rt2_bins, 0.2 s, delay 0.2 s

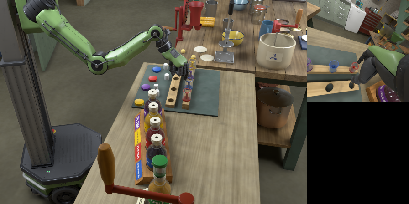R 644 -373 154, 8 8 -99, 69 -73 -1, 32, tips 15 14 124, 15 80 125, 6 44 74, -10 40 66. Base. Camera 306 -1609 941, 14 79 -59, 98 -18 -1

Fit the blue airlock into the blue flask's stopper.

0 142 140 117 130 125 137 170 128 128 128 128 128 128 128 128 128 128 128 128 128 128 128
